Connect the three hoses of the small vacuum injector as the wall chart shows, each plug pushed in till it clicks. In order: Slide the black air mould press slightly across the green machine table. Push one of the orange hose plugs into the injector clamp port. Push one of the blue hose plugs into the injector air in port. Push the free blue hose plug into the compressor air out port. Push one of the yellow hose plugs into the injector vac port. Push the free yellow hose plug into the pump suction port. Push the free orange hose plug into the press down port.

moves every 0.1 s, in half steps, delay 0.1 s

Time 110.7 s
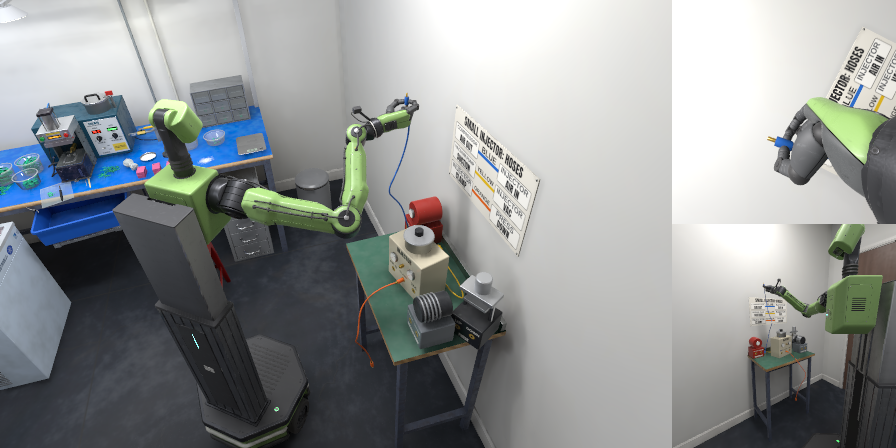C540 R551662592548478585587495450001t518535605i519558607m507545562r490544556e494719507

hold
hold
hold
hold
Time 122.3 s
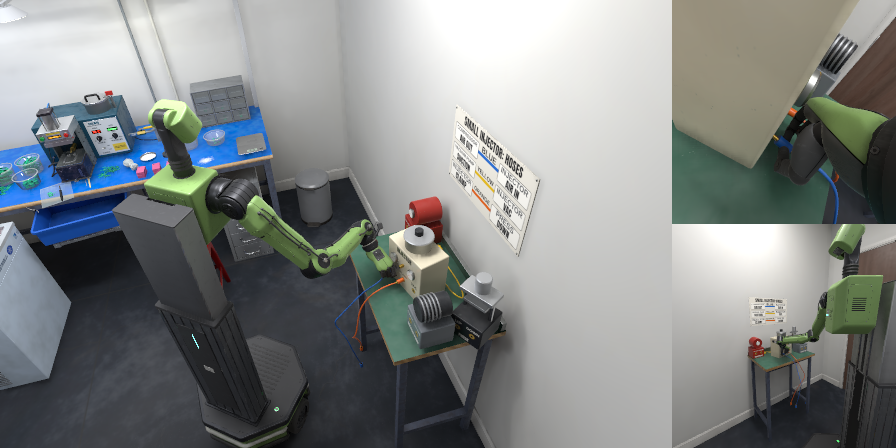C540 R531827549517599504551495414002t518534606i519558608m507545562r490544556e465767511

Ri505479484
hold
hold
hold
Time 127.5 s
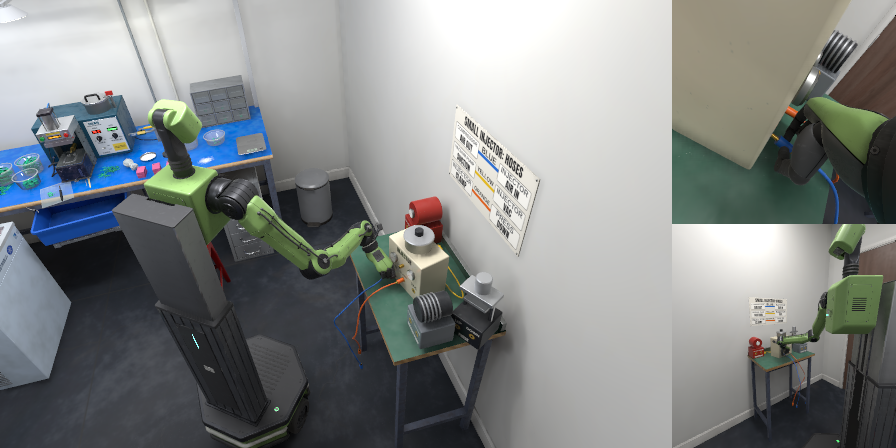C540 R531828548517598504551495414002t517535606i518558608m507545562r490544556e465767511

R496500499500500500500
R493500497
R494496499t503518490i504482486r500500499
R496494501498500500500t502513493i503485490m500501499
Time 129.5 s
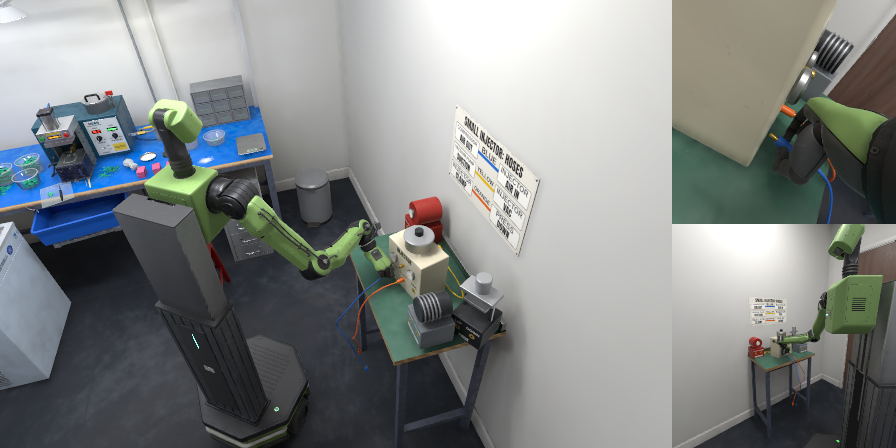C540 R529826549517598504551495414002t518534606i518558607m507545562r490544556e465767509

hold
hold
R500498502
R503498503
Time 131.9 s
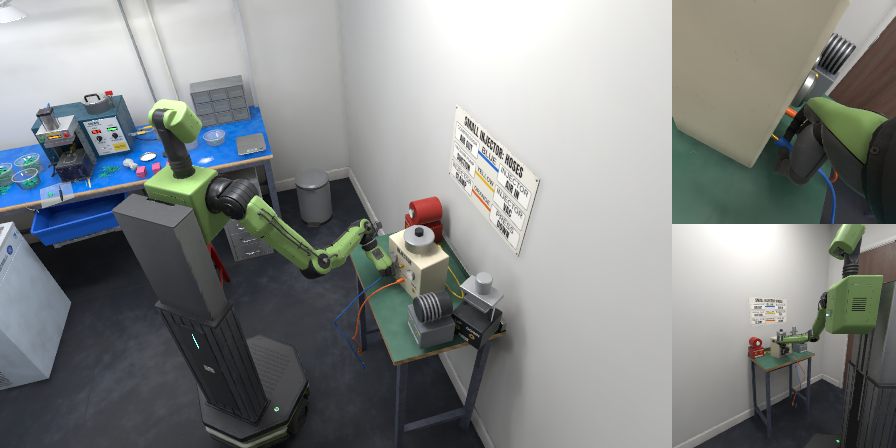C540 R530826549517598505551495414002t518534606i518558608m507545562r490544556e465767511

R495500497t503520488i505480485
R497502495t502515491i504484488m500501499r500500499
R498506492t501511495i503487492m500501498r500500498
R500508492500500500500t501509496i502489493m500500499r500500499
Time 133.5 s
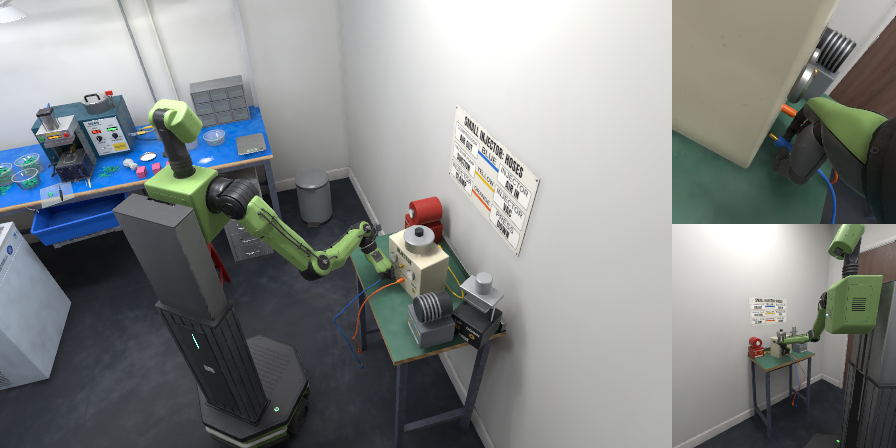C540 R530828548518598504551495414003t519534606i518558607m507546562r490544555e465767509

hold
hold
hold
hold
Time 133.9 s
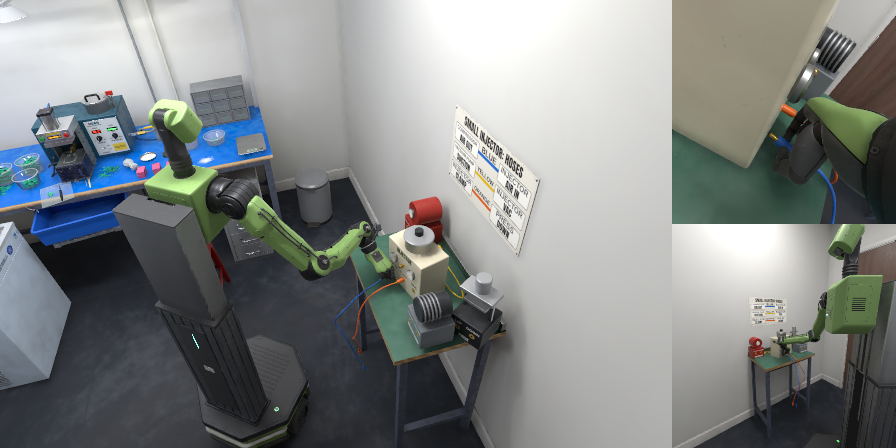C540 R530828548518598504551495414003t519534606i518558607m507546562r490544555e465767509

R500500502
R503498503
R508498507
R511500506500500502500
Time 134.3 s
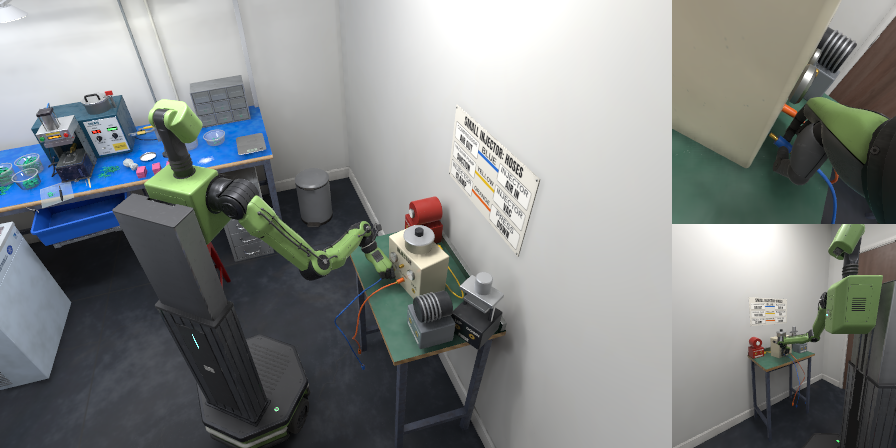C540 R530828548517598504551495414003t519534606i518558607m507546562r490544555e465767509

R509500504
R507498505t501512494i503487491m500499501
Rt502514493i503485490
Rt502517491i504483488
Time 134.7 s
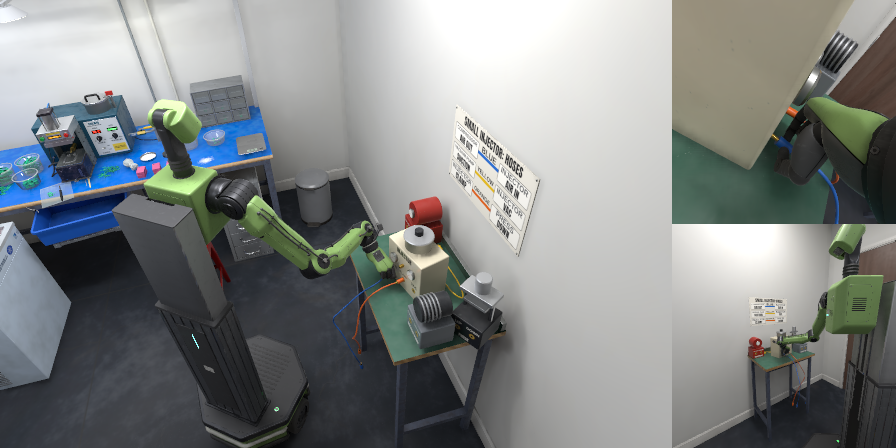C540 R531828548517599504551495414002t517534606i518558607m507545562r490544555e465767511

R505498505t503519489i504482486
Rt503521488i504480485
Rt504522487i505479484
hold
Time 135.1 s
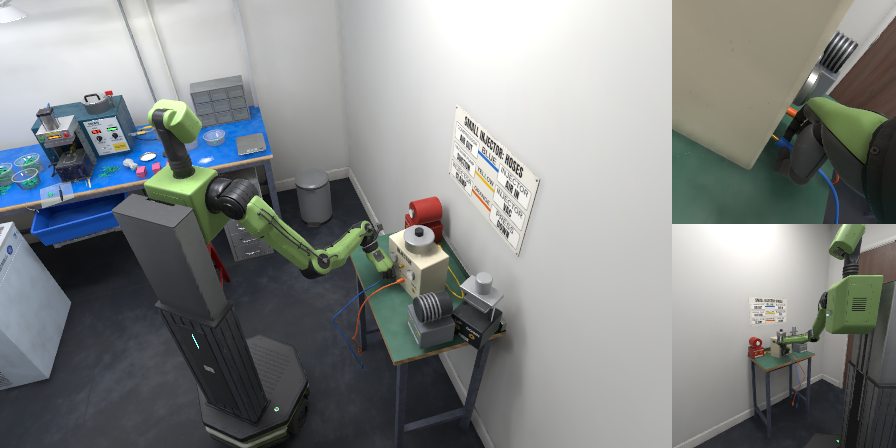C540 R531828548517599504551495414002t517534606i519558607m507545563r490544555e465767511

hold
hold
hold
hold
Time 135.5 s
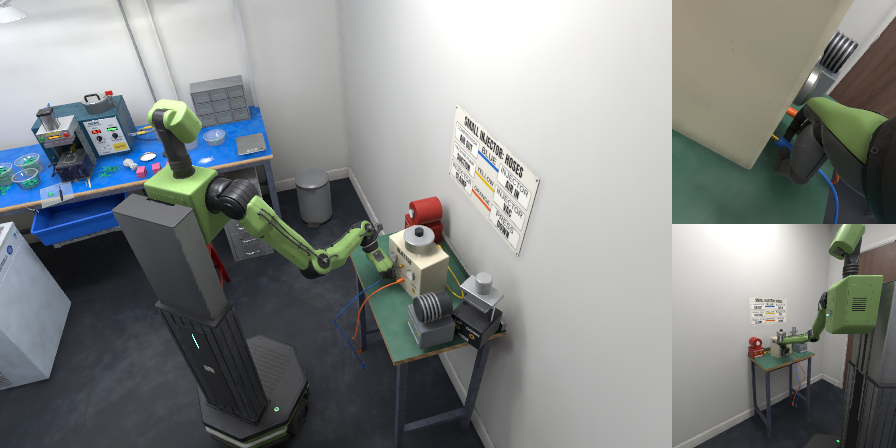C540 R531828548517599504551495414002t517534606i518558607m507545563r490544555e465767511

hold
hold
hold
hold
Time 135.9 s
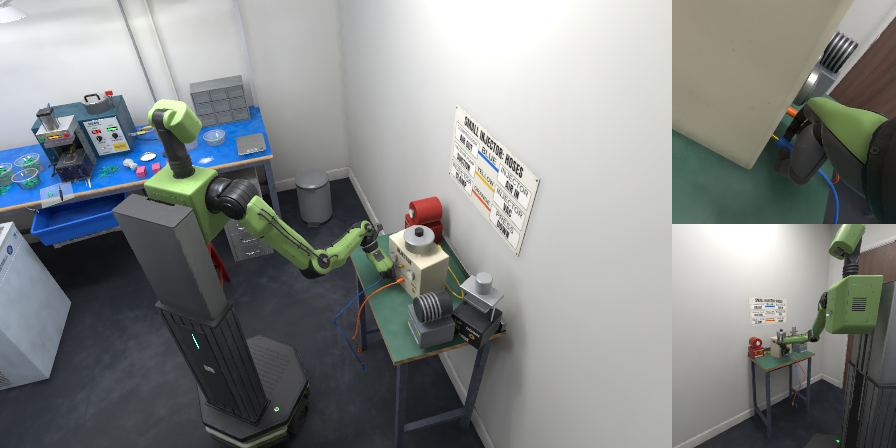C540 R531828548517599504551495414002t517534606i518558607m507545563r490544555e465767511

R503498503
R500498502
R498500498500500500500
R495498497
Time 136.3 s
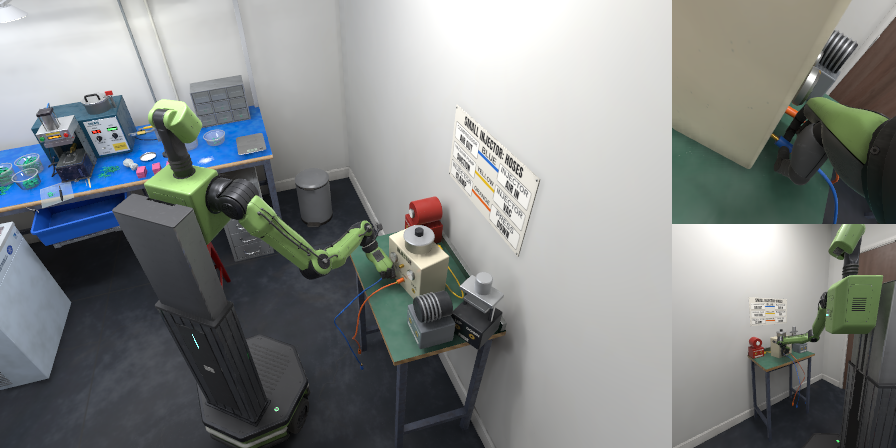C540 R531828548517598504551495414002t518535606i518558607m507545563r490544555e465767510

R494496499
R493492504500500500500t502517491i504482487m500501499
Rt501513493i503486490m500501498r500500499
Rt501509496i502489493
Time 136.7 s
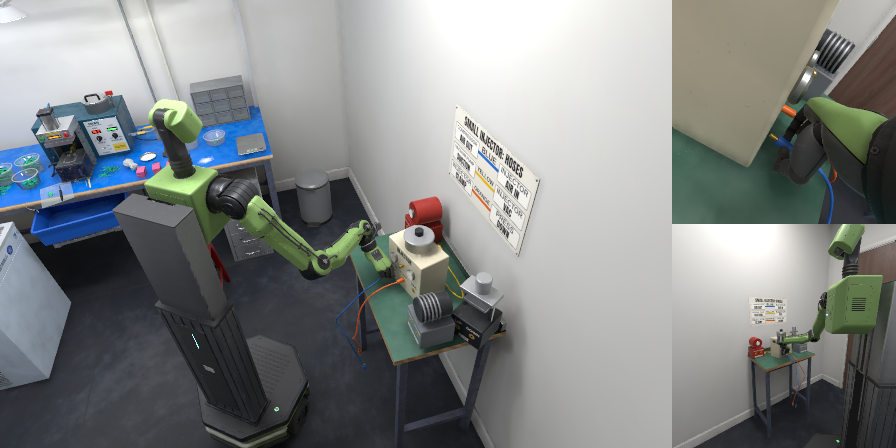C540 R529827549517598504551495414002t518535606i519558607m507545562r490544555e465767510

hold
Rt501509496m500500501r500500501
hold
hold
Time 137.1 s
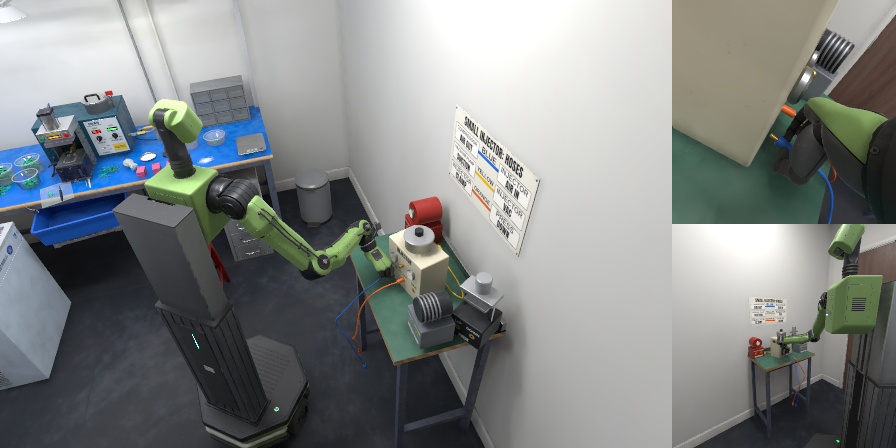C540 R529827549517598504551495414003t518534606i518557607m507546562r490544555e465767510

hold
hold
hold
hold
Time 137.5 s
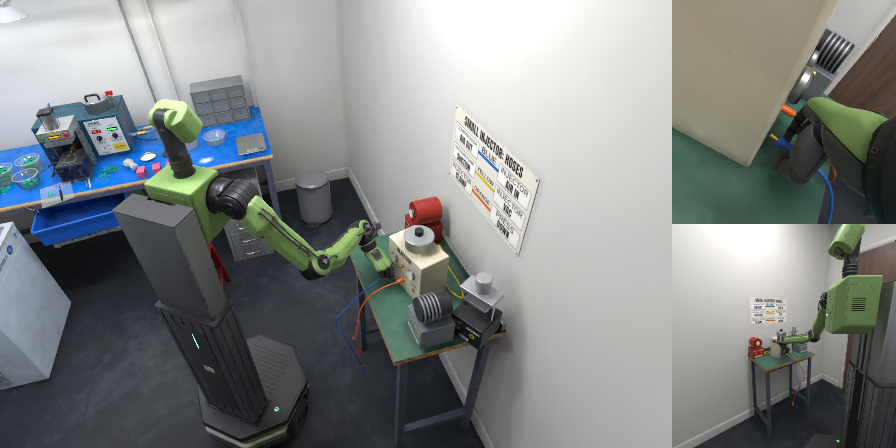C540 R529827549517598504551495414003t518534606i518557607m507546562r490544556e465767510

hold
hold
hold
hold
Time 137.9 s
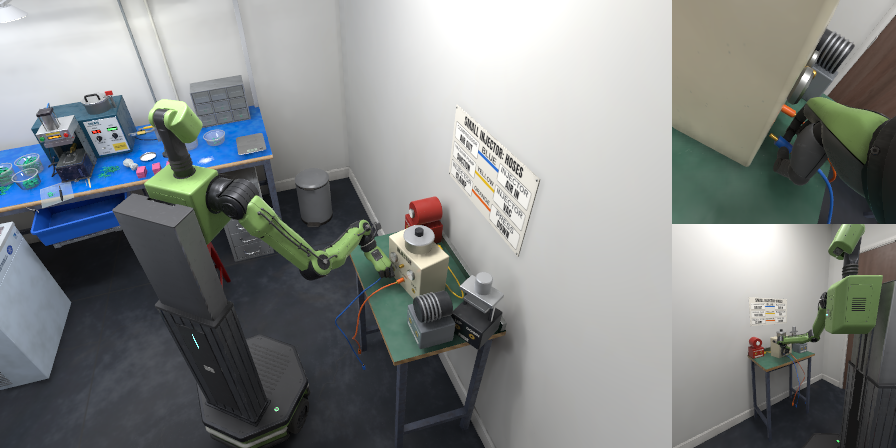C540 R529827549517598504551495414003t518534606i518557607m507546562r490544556e465767510

hold
R500498502
R505498503
R509500504
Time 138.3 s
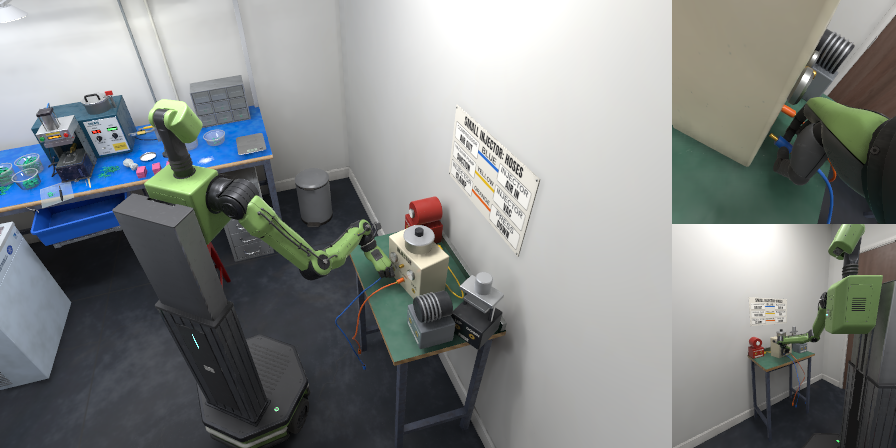C540 R529826549517598504551495414003t518534606i519557607m507546562r490544556e465767510

R511500506
hold
R505498503t501511495
Rt502513493i503487491
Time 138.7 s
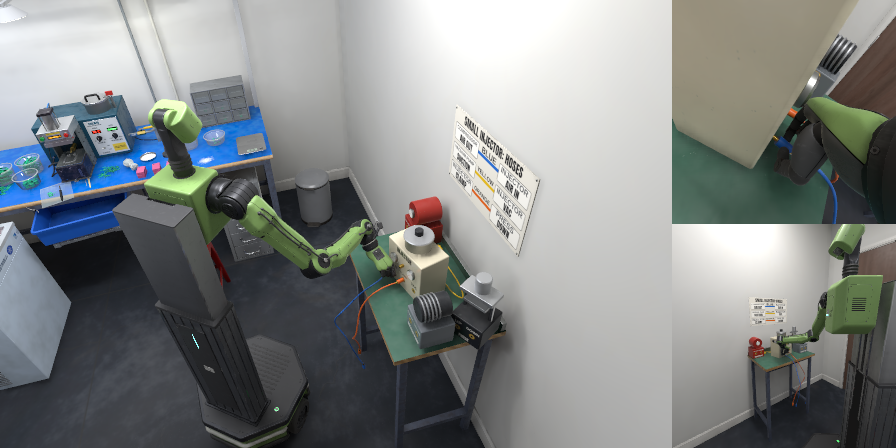C540 R531827549517598504551495414003t518534606i518557607m507546562r490544556e465767511

Rt502516492i503485490
Rt503518490i504483488
Rt503520489i504481486
Rt504522487i505479484
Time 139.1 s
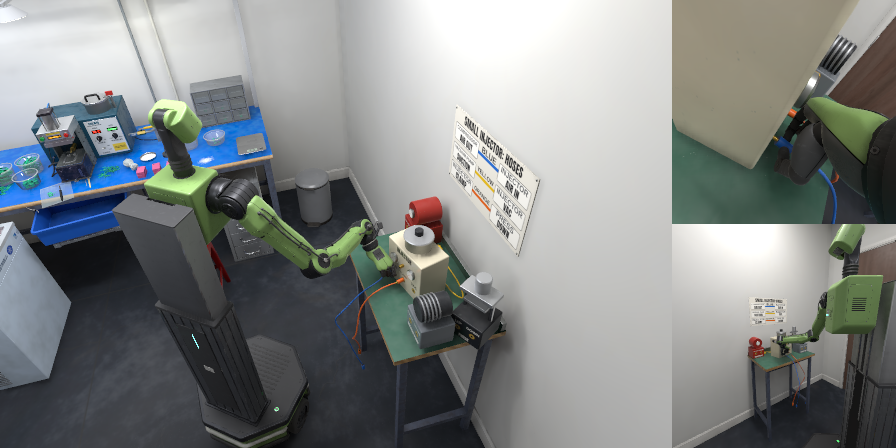C540 R531827549517598504551495414002t517534606i519557607m507546562r490544556e465767511

R503500503500500500500
hold
hold
hold
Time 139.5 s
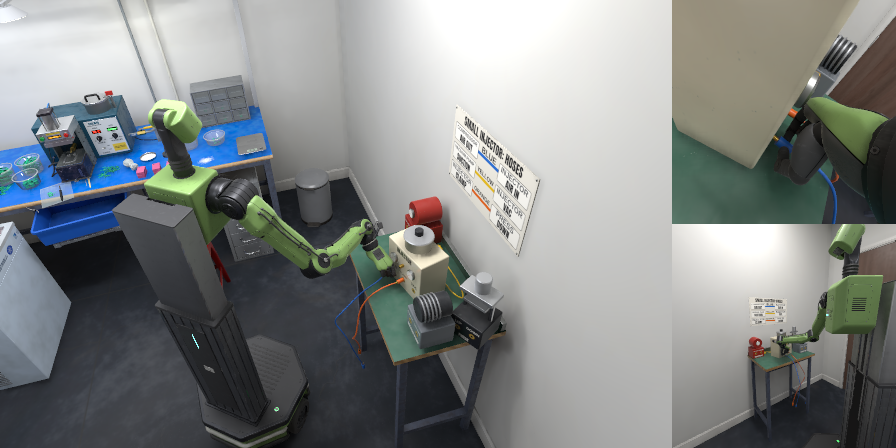C540 R531827549517598505551495414002t518534606i518557607m507546562r490544556e465767511

hold
hold
hold
hold
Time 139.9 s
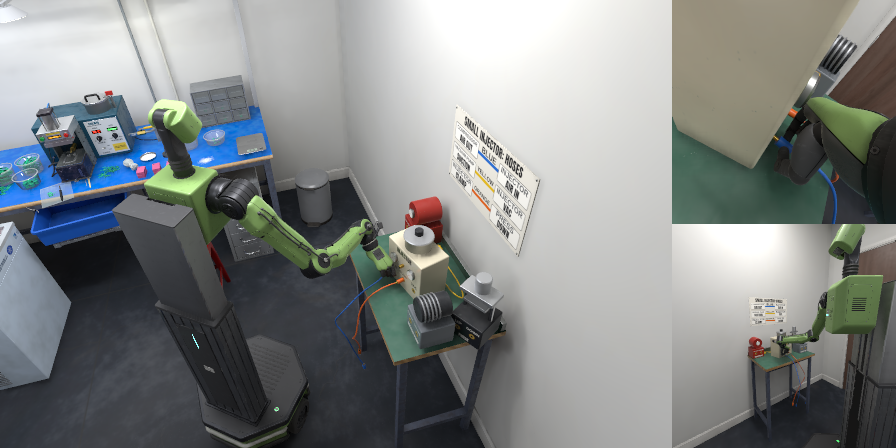C540 R531827550517598505551495414002t518534606i518558607m507546562r490544556e465767511

hold
R504496501507500492500
R504494501511500485500t503518490i504482487
R502492502515500483500t502515492i503485489
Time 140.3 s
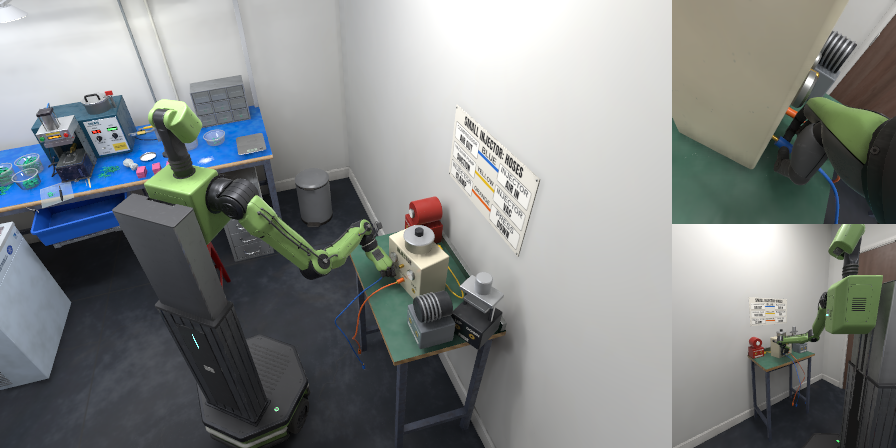C540 R531826549520598507550496414002t518534606i518557608m507546562r490544556e465767510

R500490502515500485500t502513494i503486491
R501490504t502511495i502488492
R503492505503498495500t502510495
R503494505t502509496i501489492
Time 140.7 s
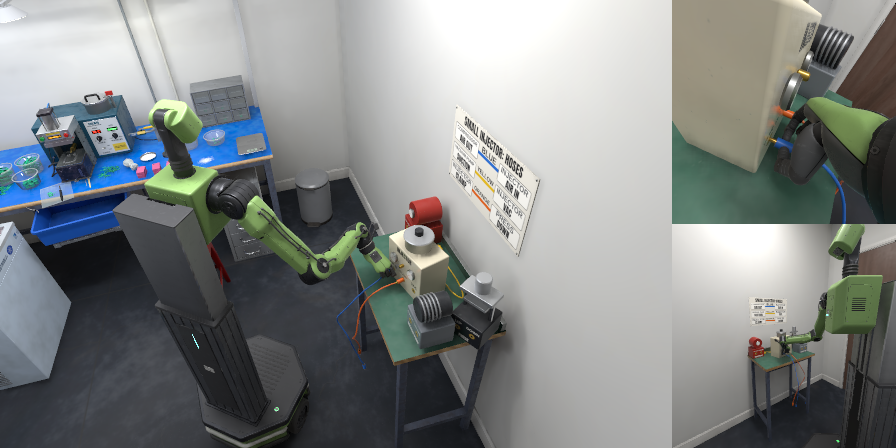C540 R531825549528595514550498413003t518534606i521558608m507546562r490544556e464766504

R503496505
Rt503508496
R501498504500500500500i502490493
Ri502491494
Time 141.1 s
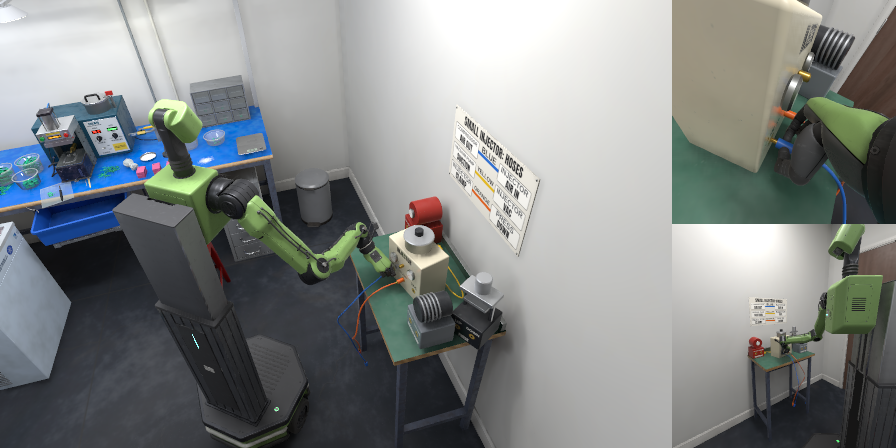C540 R531825550529595515551498414003t517534606i518558608m507546562r490544556e464766504

Rt502508497
hold
hold
R502498502
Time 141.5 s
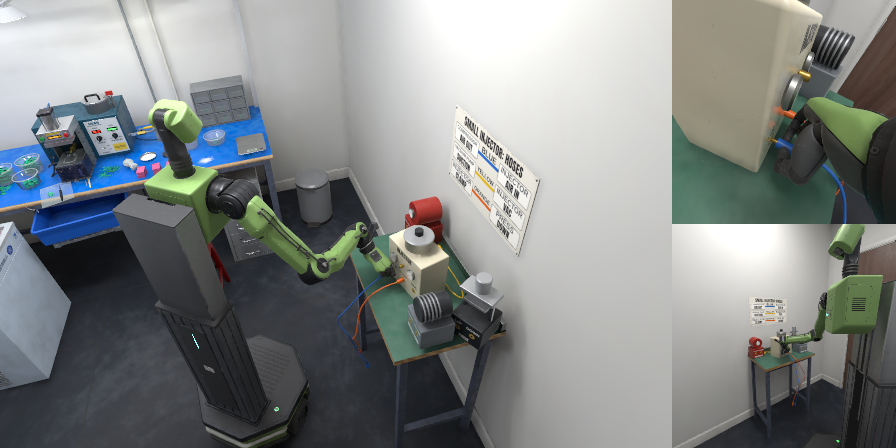C540 R531825550528595515551499414003t518534606i519558608m507546562r490544556e464766504

hold
hold
hold
hold
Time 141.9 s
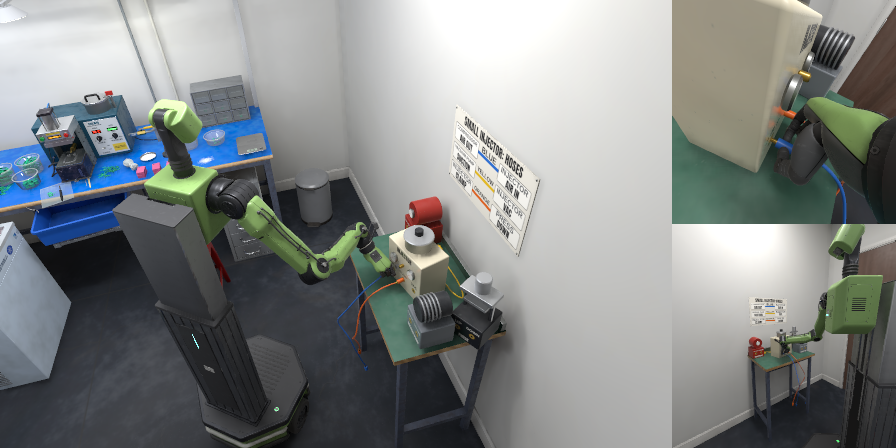C540 R531825550529595515551499414003t518534606i519558608m507546562r490544556e464766504

hold
hold
hold
Rt502511495i502489493m500499501r500499501
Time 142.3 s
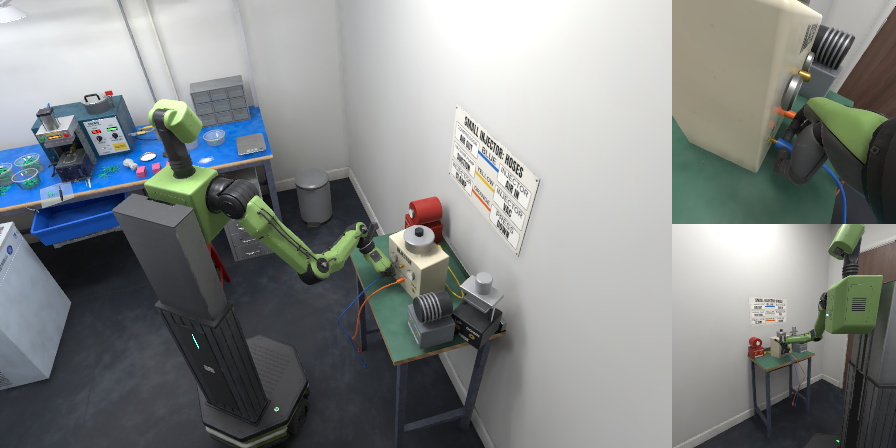C540 R531825550529595515551499414003t518534606i519558608m507546562r490544556e464766504

Rt503519490i504482487m500499502
R505498503500498500500t505525484i506478481
R507496505i506477481m499500500
R509494506t505526484i506476481m500500499
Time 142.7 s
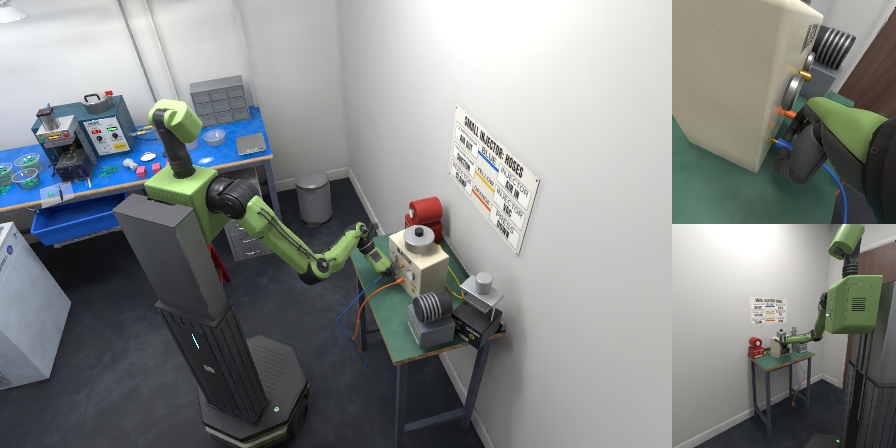C540 R532825550528595515551498414002t518535606i518558608m507545564r490543556e464766504

R512494508500502500500r500500499
R514494509502506500500i506476480
R512494508502508500500
R514492509503508497500
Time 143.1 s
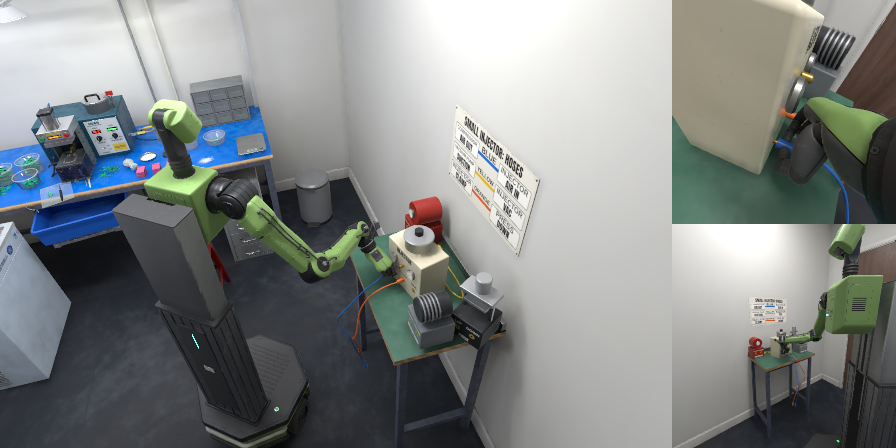C540 R533825550528595515549499413001t517535606i518558608m507545563r490543556e465766506

R517492511503508497500
R517492511502510500500
R517492511499508504500t506525482i506476481
R517492511
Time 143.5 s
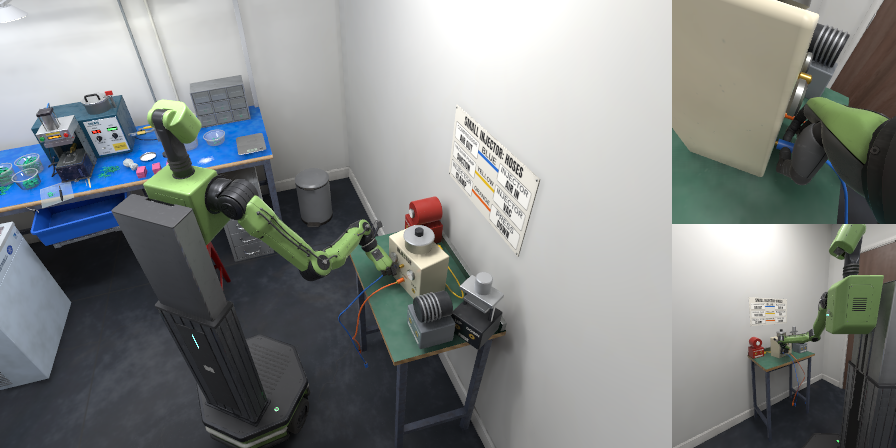C540 R533824551529595513543500410001t515535606i518558609m507545563r490543556e465767508

R517494511502498498500
R516494509
hold
hold
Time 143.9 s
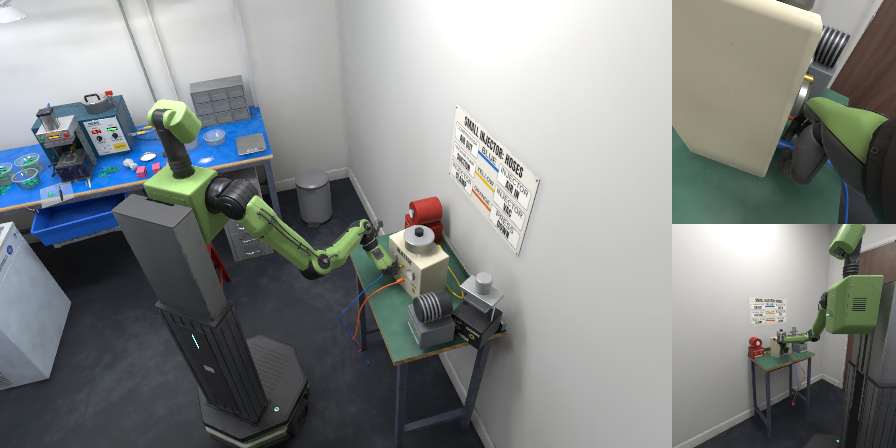C540 R534824551529595513543500410001t514535606i518558609m507545563r490543556e466767509

hold
hold
hold
hold
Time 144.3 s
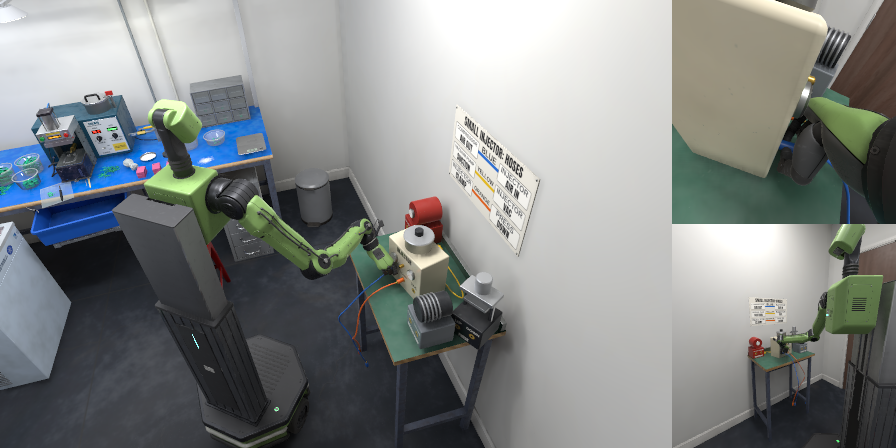C540 R534824551529595514543500410001t514536606i518558609m507545563r490543556e466766509

hold
hold
hold
hold
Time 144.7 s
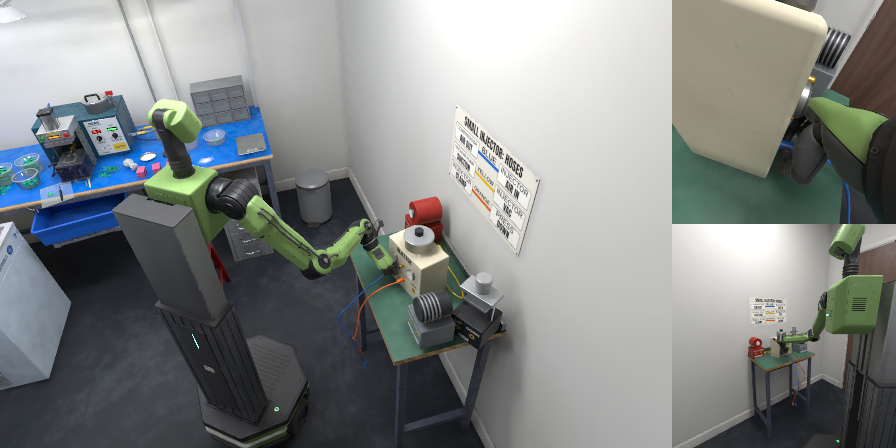C540 R534824551529595513543500410001t514536606i518558609m507545563r490543556e466766509

hold
hold
hold
hold
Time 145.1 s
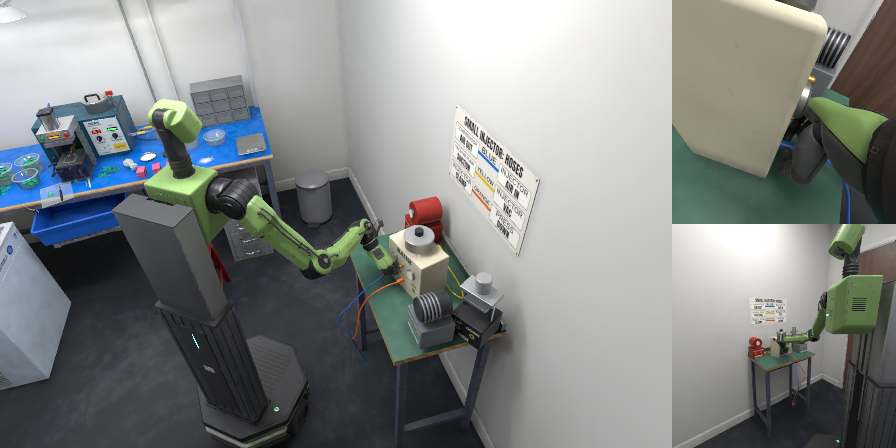C540 R534824551529595513543500410001t514536606i518558609m507545563r490543556e466766509

R505496505502496498500
R498496502502492498500
R496498499500488498500
R493500497498486498500
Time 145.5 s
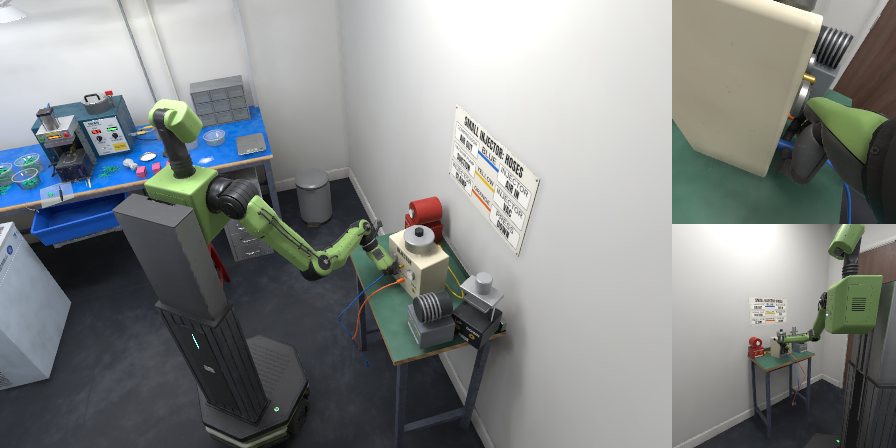C540 R534824551529594515547500412001t515536606i518558609m507545563r490543556e465766508

R493498497498490500500
R494498499
hold
hold
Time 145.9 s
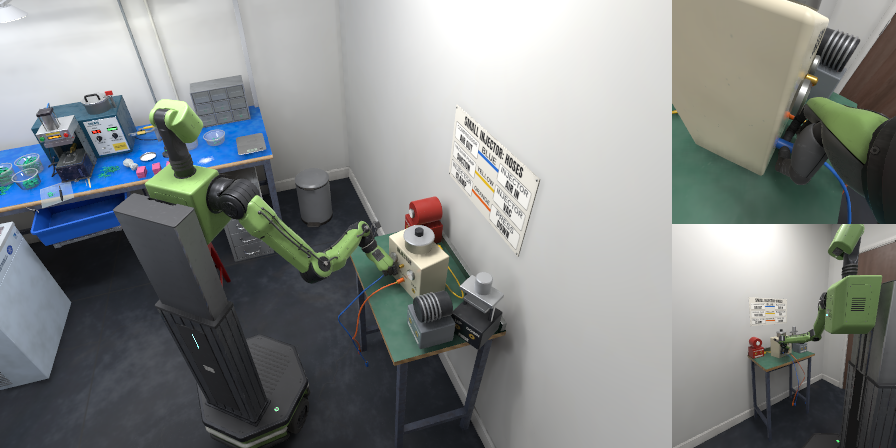C540 R534825551528595516552499414001t517536606i518558609m507545563r490543556e465766505

hold
R496498501
R498496502t503519488i505480486
Rt501507496i502492496
Rt500499500i500501500
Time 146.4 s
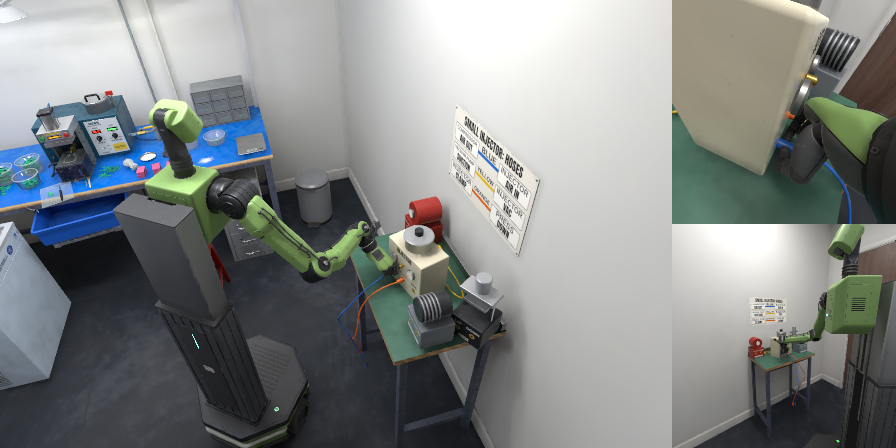C540 R534825551528595515552499414001t517536606i518558609m507545563r490543556e465766506

Rt500498500i500502500
Rt500497500i499503500
R500500500t500496501i499503499
Rt500492500i499508498m500499505r500498504
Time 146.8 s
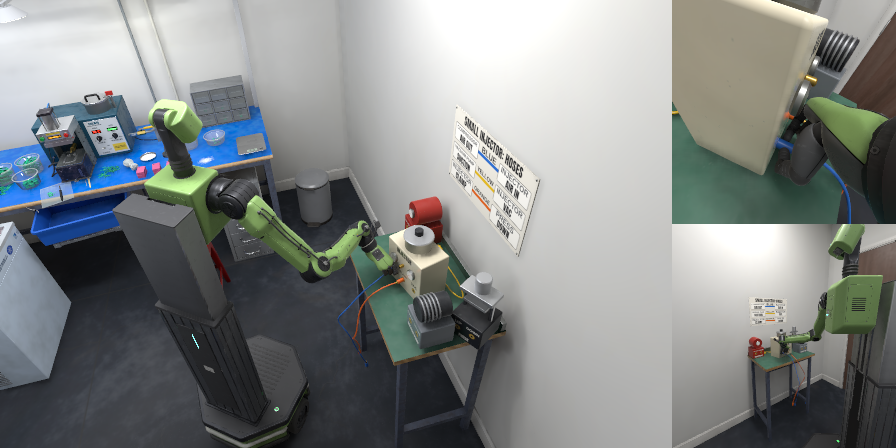C540 R534824551528595516552499414005t516533606i518561610m507545563r490543556e465766506

Rt500494500i499506499m500498507r500497506
Rt501497499m500499508r500498508
Rm500500506
R498498498502500498500r500500504
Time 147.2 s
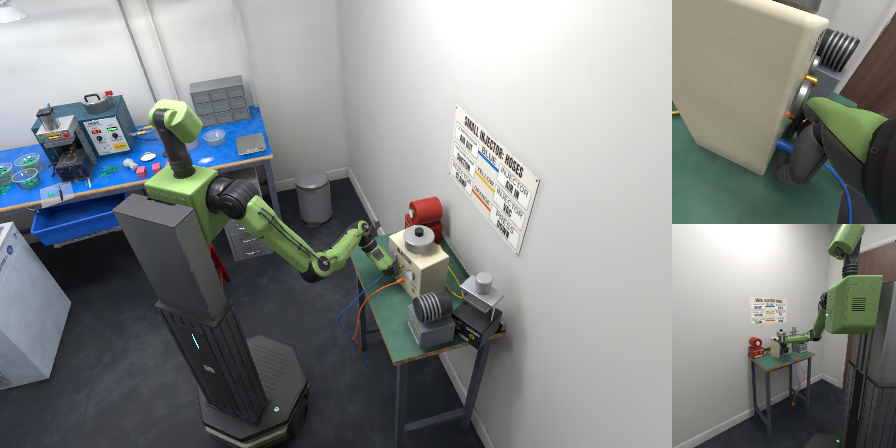C540 R534824551528595516552499414014t517526606i517568608m507543570r490540562e465766506

R495486497503500493500m500501502
R493472495504500491500
R489466494506500489500
R489468496506500489500
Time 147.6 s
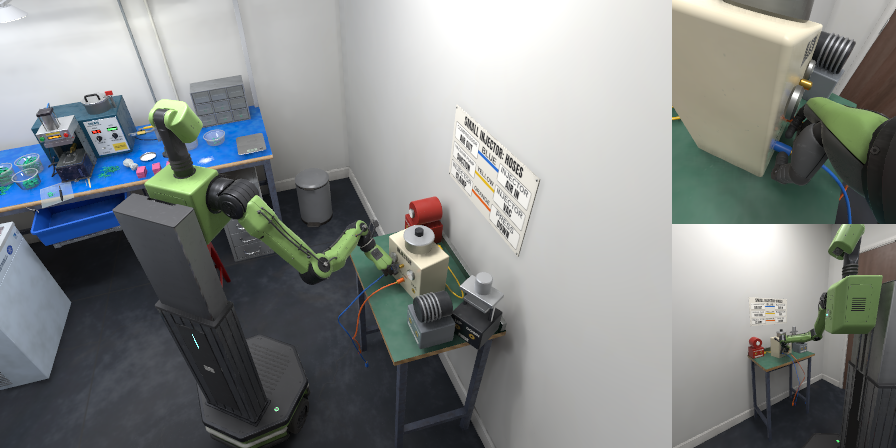C540 R533821551532593517552498414014t517526606i517568608m507544574r490540565e465765502

R493480497m500500501
R498492500502500498500
hold
hold
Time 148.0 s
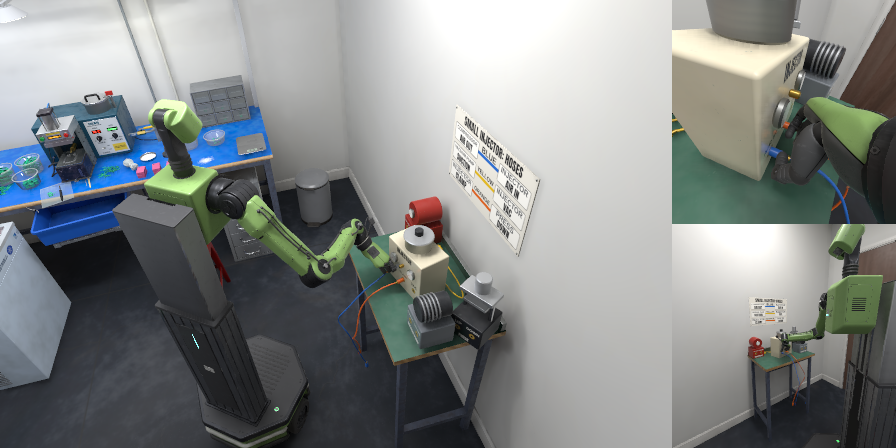C540 R532817550537591520551498414015t517526606i517568608m507544574r490540566e466763498

hold
hold
hold
R485500499496486501500
R469498498492472502500
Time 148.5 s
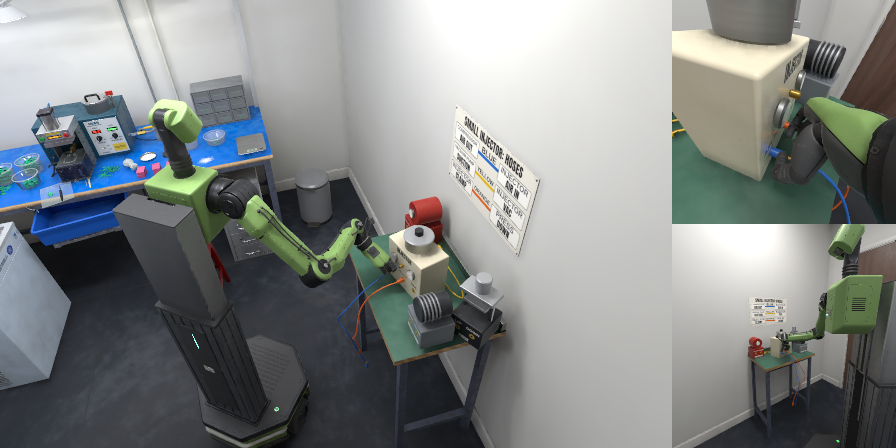C540 R531817551537591520552498415015t517526606i517568608m507544574r490540566e466763498

R454498497489460504500
R444498497487452505500
R439496501485448505500
R437498503485448507500
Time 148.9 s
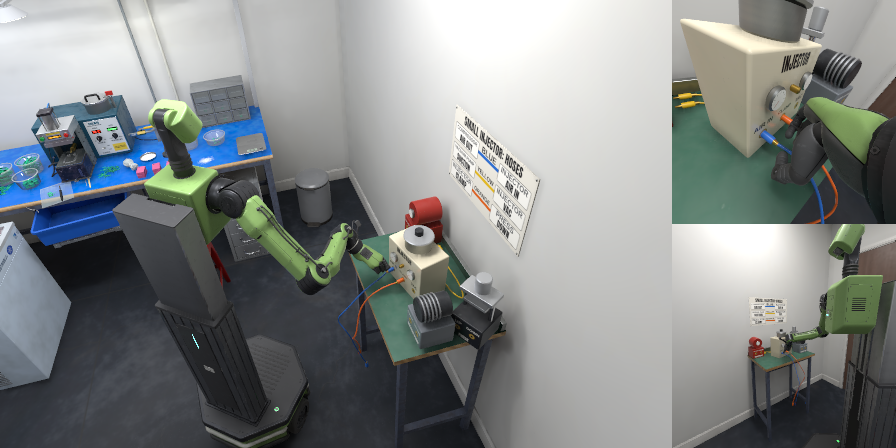C540 R521816550528594522576493435015t517526606i517568608m507544574r490540566e465759488

R442498504485448507500
R444500506485448507500
R446500507487450507500
R449502509487450507500
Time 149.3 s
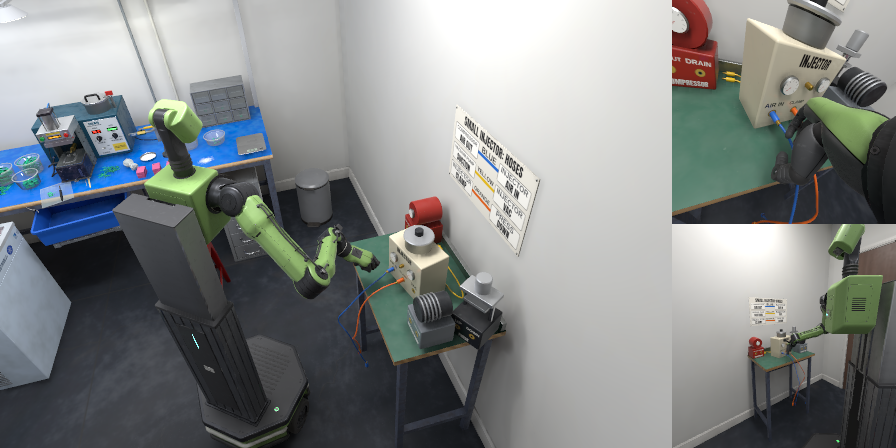C540 R508816550515597520595491470015t517526606i517568608m507544574r490540566e465752478

R451506508487448505500
R451508508487448505500
R453512508487448505500
R453514508489448504500
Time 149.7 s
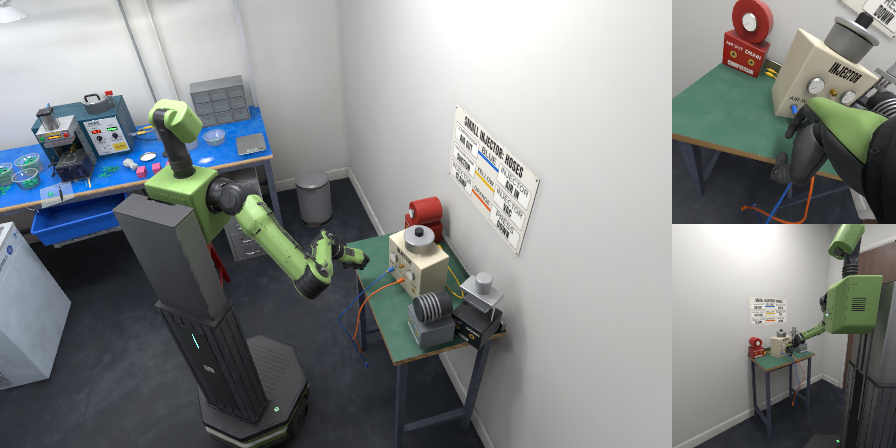C540 R498816552505599513599494509015t517526606i517568608m507544574r490540566e466746473

R453518508490446502500
R450520506490446502500
R449522503492448502500
R449524499494448499500
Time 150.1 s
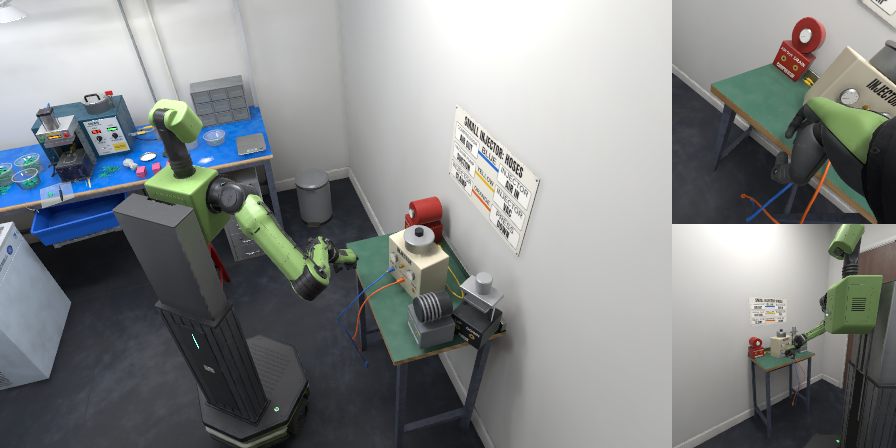C540 R487820553500600506588497547015t517526606i517568608m507544574r490540566e465744470

R450526496495446497500
R450528494497446497500
R450530488499446494500
R454532483500446492500
